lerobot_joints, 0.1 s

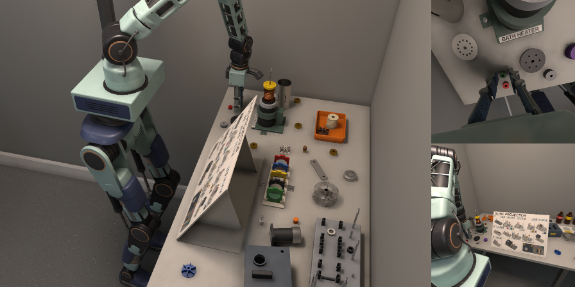R joints -30 48 14 115 -30 21 65, 349 290 24, 0 1 -100, 5 -100 -1, 29. Torso joints 427. Base. Camera 697 -1123 1109, -22 71 -66, 95 30 0
{"j1.pos": -29.7, "j2.pos": 47.8, "j3.pos": 14.4, "j4.pos": 114.7, "j5.pos": -30.0, "j6.pos": 20.7, "j7.pos": 65.0, "grip.pos": 21, "t1.pos": 427.4, "forward.pos": 0.0, "left.pos": 0.0, "turn_left.pos": 0.0}

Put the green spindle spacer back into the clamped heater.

{"j1.pos": -29.7, "j2.pos": 47.8, "j3.pos": 14.4, "j4.pos": 114.7, "j5.pos": -30.0, "j6.pos": 20.7, "j7.pos": 65.0, "grip.pos": 0, "t1.pos": 427.3, "forward.pos": 0.1, "left.pos": 0.2, "turn_left.pos": 0.0}
